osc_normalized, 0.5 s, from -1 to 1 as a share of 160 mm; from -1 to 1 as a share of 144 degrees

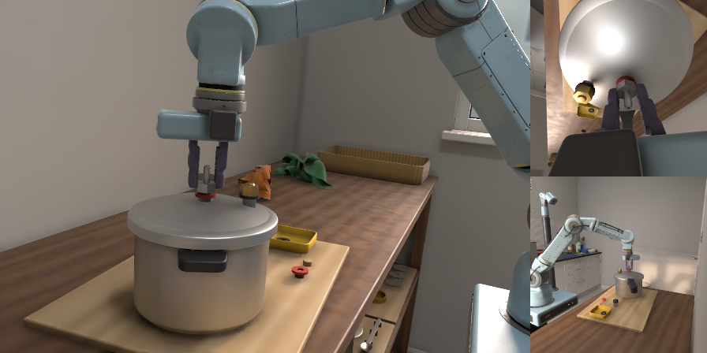R 533 312 194, 1 0 -100, 78 63 1, 22. Camera 220 852 335, 40 -89 -21, -90 -42 8

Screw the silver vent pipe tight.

[-0.019, 0.061, 0.005, 0.003, 0.002, -0.395, 1.00]
